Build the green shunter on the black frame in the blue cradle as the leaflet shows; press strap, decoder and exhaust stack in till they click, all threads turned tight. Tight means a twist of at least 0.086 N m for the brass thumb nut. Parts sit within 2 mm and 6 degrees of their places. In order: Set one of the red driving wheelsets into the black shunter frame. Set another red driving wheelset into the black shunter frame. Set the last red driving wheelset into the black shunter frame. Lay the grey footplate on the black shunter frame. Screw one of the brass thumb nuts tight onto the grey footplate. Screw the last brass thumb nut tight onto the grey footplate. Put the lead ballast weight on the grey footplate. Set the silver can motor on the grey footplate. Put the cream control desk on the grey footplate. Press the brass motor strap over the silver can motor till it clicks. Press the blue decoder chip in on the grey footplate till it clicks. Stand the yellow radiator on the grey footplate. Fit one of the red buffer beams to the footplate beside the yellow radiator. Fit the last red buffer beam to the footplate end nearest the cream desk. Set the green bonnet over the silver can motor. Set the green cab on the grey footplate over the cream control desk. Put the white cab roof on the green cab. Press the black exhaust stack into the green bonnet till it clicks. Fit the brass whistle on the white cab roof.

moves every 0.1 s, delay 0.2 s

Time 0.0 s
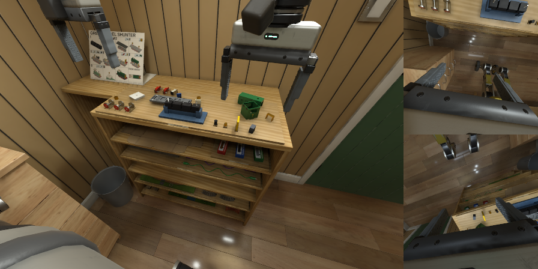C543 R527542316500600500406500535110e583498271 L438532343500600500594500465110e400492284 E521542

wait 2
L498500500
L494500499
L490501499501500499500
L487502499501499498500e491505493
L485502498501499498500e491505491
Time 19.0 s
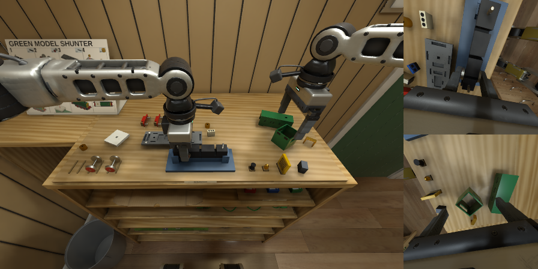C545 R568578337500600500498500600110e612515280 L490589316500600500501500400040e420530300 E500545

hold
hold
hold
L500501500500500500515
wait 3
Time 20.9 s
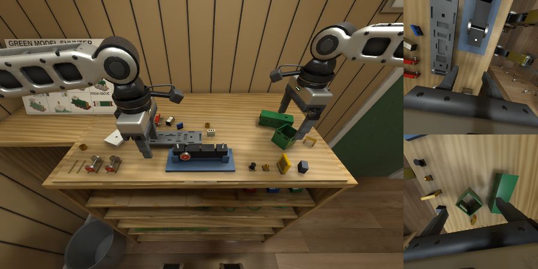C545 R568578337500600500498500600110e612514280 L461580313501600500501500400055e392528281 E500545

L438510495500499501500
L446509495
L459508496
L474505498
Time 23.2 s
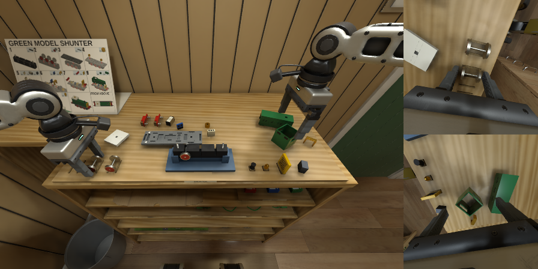C545 R568578337500600500498500600110e612514280 L424596310500600500501500400055e377534255 E500545

hold
L500496500
L500489500500500500494
L509480501
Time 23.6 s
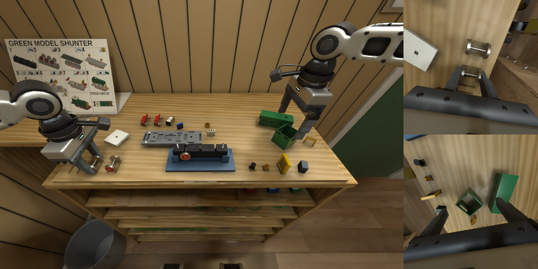C545 R568578337500600500498500600110e612514280 L424595310500600500501500400040e377534255 E500545

L525472502
Re500499500 L541470503e514487531
L553473504
L559479504
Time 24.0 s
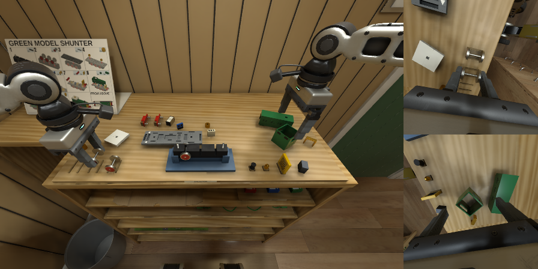C545 R568578337500600500499500600110e612514280 L434585311500600500501500400040e380531263 E500545

L561483504
L562485504e540488544
L562488504e544486540
L562491504
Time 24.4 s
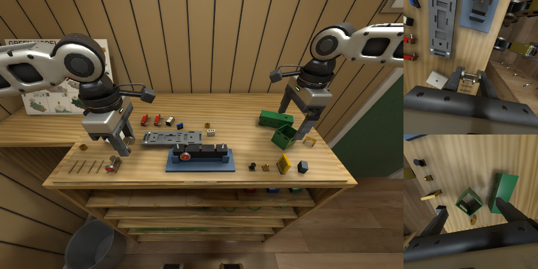C545 R568578337500600500498500600110e612514280 L460577312499600499501499400040e395526283 E500545

L563494505
L561498504
L556503503
L543507503
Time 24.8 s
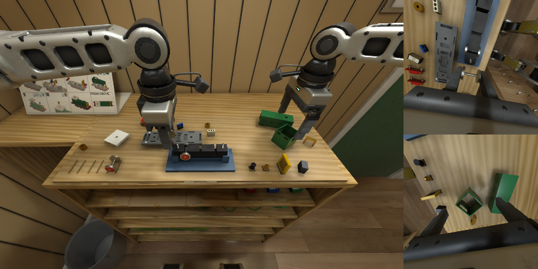C545 R568578337500600500498500600110e612514280 L487574315499600499502499400040e417522298 E500545

L527511502
L513510501
L504507501e504500501
hold
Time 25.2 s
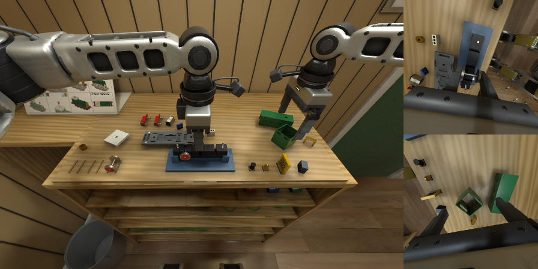C545 R568578337500600500498500600110e612514280 L501577316500600499502499400040e430524302 E500545

L500501500
hold
hold
hold
hold
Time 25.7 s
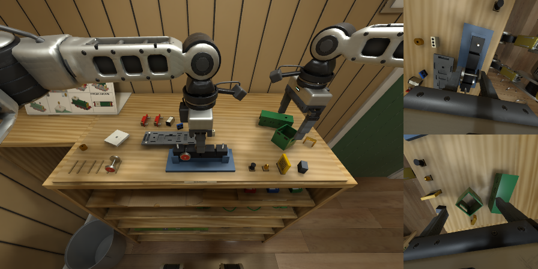C545 R568578337500600500498500600110e612514280 L501579316500600500501500400040e430524302 E500545

L500505500
L500511500
L500516500
L500518500500501500500
L500516500
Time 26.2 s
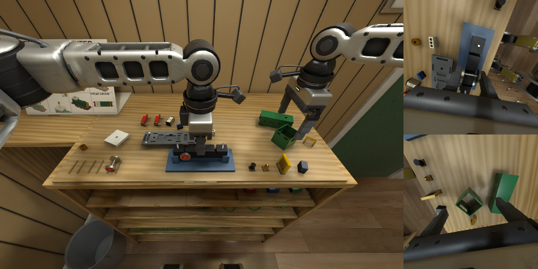C545 R568578337500600500499500600110e612514280 L501583316500600500501500400040e430526303 E500545

L500511500
L500508500
L500506500
hold
